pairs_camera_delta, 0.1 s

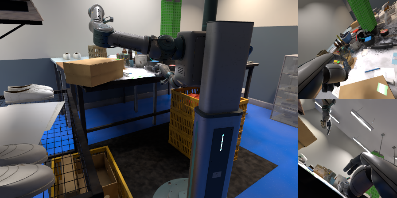R 47 -200 1343, -53 7 85, -18 -98 -3, 27, tips 15 27 121, 24 69 123, 6 69 123, -8 31 78, -18 32 70. L -269 -389 1276, 7 89 45, -12 46 -88, 0, tips 33 -78 94, 29 -110 116, 6 -29 74, -8 -26 69, -19 -28 64. Camera 1083, 1 -95 -32

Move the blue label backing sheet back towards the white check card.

R: position x=+0 y=+19 z=+6 grip=-1 thumb thumb_x=+0 thumb_y=+0 thumb_z=+0 index index_x=+0 index_y=+0 index_z=+0 ring ring_x=+0 ring_y=+0 ring_z=+0 little little_x=+0 little_y=+0 little_z=+1 | L: position x=+0 y=+20 z=+7 thumb thumb_x=+0 thumb_y=-1 thumb_z=+0 index index_x=+0 index_y=+0 index_z=+0 middle middle_x=+0 middle_y=+1 middle_z=+0 ring ring_x=+0 ring_y=+0 ring_z=-1 little little_x=+1 little_y=-1 little_z=+1
